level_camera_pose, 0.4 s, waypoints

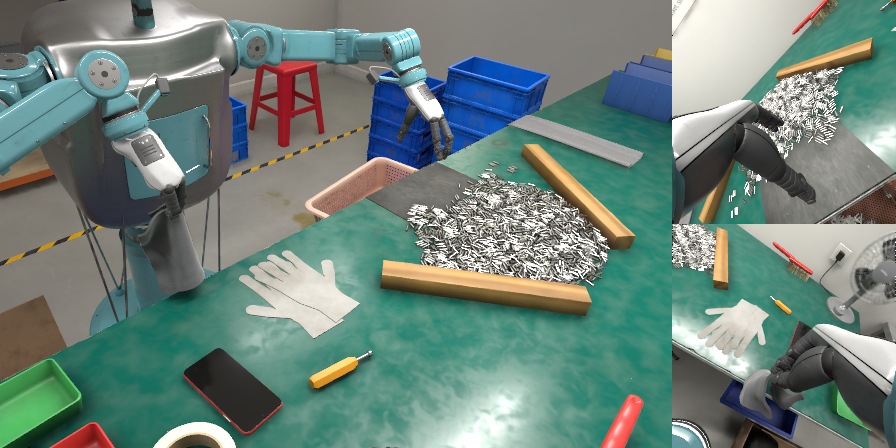R -239 463 689, 0 96 27, 65 20 -73, 0, tips 14 37 125, 22 49 125, 5 49 125. L 224 503 1047, 0 100 0, -70 0 71, 96, tips 15 12 123, 21 -106 124, 4 -106 125. Camera 640, 3 57 82, 100 -6 0
R440616422500596527565520427000t500500500i500500500m500500500 L556626512500600500430500571096t500500500i500500500m500500500

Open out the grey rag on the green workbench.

R459617458502593536545532416000t503521493i497488495m500494497
